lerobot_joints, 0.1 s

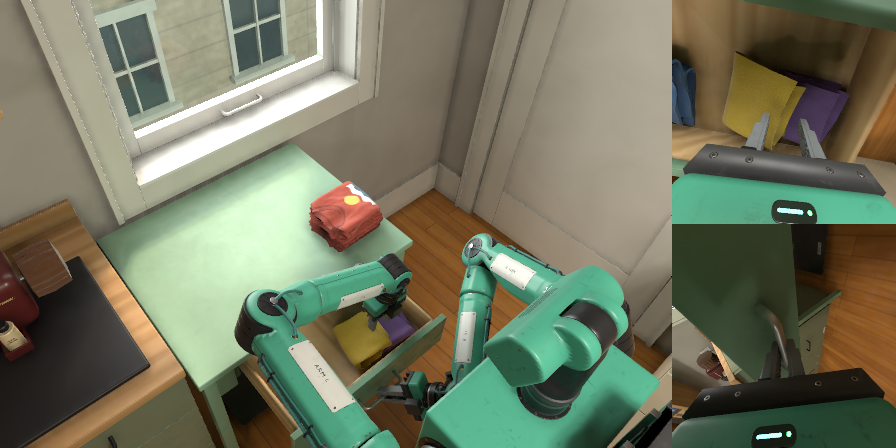R joints 60 21 -126 134 -21 -91 27, 345 9 672, 74 43 -52, -57 -1 -82, 10. L joints 93 0 -112 93 -91 71 94, 488 -101 715, 5 6 -100, 1 -100 -6, 42. Torso joints 491. Base. Camera -13 468 1912, 52 -43 -74, -64 -77 1
{"right_j1.pos": 60.3, "right_j2.pos": 21.2, "right_j3.pos": -125.6, "right_j4.pos": 133.9, "right_j5.pos": -20.6, "right_j6.pos": -90.8, "right_j7.pos": 26.7, "right_grip.pos": 9, "left_j1.pos": 92.9, "left_j2.pos": -0.2, "left_j3.pos": -112.0, "left_j4.pos": 93.3, "left_j5.pos": -91.0, "left_j6.pos": 71.5, "left_j7.pos": 93.8, "left_grip.pos": 38, "t1.pos": 490.7, "forward.pos": 0.0, "left.pos": 0.0, "turn_left.pos": 0.0}

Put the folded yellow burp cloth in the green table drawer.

{"right_j1.pos": 60.2, "right_j2.pos": 21.3, "right_j3.pos": -125.4, "right_j4.pos": 134.0, "right_j5.pos": -20.7, "right_j6.pos": -91.0, "right_j7.pos": 26.6, "right_grip.pos": 0, "left_j1.pos": 94.3, "left_j2.pos": 1.0, "left_j3.pos": -110.7, "left_j4.pos": 95.0, "left_j5.pos": -90.7, "left_j6.pos": 71.3, "left_j7.pos": 94.2, "left_grip.pos": 38, "t1.pos": 490.1, "forward.pos": -0.1, "left.pos": 0.0, "turn_left.pos": 0.0}
